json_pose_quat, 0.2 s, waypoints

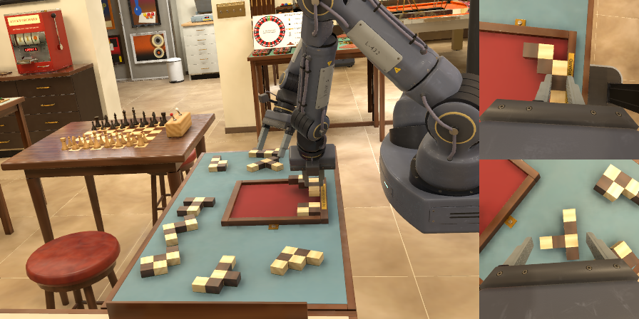R 481 -308 59, 36 33 -87, 69 -73 0, 97. L 347 -54 53, 0 -50 -87, -100 0 0, 26. Base. Camera 325 1136 550, 17 -93 -33, -99 -14 -10
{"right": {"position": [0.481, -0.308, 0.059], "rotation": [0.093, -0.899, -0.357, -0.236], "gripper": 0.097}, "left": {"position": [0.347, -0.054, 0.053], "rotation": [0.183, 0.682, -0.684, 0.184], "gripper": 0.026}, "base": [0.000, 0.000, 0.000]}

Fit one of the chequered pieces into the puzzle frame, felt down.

{"right": {"rotation": [0.089, -0.902, -0.354, -0.233]}, "left": {"rotation": [0.186, 0.679, -0.686, 0.186], "gripper": 0.017}}
